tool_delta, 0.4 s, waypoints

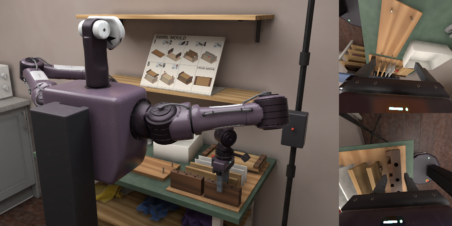R 206 653 1120, 0 100 0, -51 0 -86, 48. L -176 514 1452, 52 85 -11, 27 -4 96, 110. Base. Camera 1588, 0 30 95, 100 0 0

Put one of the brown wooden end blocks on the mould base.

R500500519500500500500 L550490527518512524500
